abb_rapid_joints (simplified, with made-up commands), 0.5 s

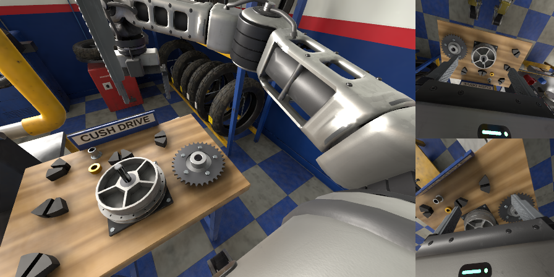R joints 101 14 -89 58 -83 98 -118, 553 -83 198, 0 0 -100, -28 -96 0, 110. L joints 142 20 -91 99 -39 98 -98, 279 25 378, 0 0 -100, 0 100 0, 110. Torso joints 402. Base. Head -30 45. Camera 111 -40 428, 61 -35 -71, -49 -87 0
T_ROB_R: MoveAbsJ [100.7,13.5,-88.6,58.4,-83.1,98.5,-118.0], v10, fine, tool0;
T_ROB_R: g_MoveTo 110.0;
T_ROB_L: MoveAbsJ [141.7,19.7,-91.1,98.7,-39.1,97.9,-97.8], v10, fine, tool0;
T_ROB_L: g_MoveTo 110.0;
Set_torso [402.4];
Set_base [0.0,0.0,0.0];
Set_head [-29.6,45.2];

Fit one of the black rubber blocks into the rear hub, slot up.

T_ROB_R: MoveAbsJ [97.6,14.5,-89.7,60.8,-84.6,95.4,-117.0], v50, fine, tool0;
T_ROB_R: g_MoveTo 70.0;
T_ROB_L: MoveAbsJ [142.4,24.7,-92.8,102.9,-39.1,97.6,-92.3], v40, fine, tool0;
T_ROB_L: g_MoveTo 70.0;
